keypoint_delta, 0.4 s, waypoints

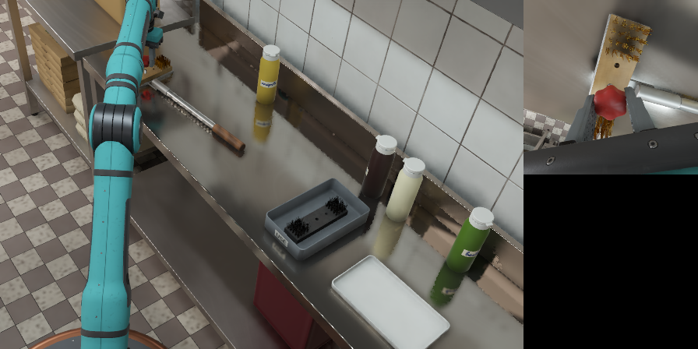R -269 1140 1654, 0 100 0, 97 0 -25, 36. Camera 1210, 7 70 71, 100 -10 0

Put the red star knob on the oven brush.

R500510501511501497491501502
